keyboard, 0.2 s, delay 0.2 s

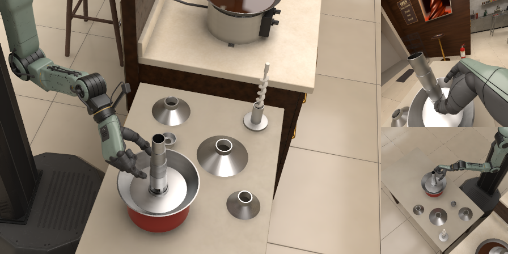R -71 1242 917, 74 66 -14, -19 1 -98, 41, tips 19 14 149, 20 97 150, 8 52 87, -13 49 77. Camera 1464, 4 76 65, 100 -5 0

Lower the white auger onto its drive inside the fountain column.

> a5 r13 w24 q1 j1 x8 thumb 0 1 0 index 0 -3 0
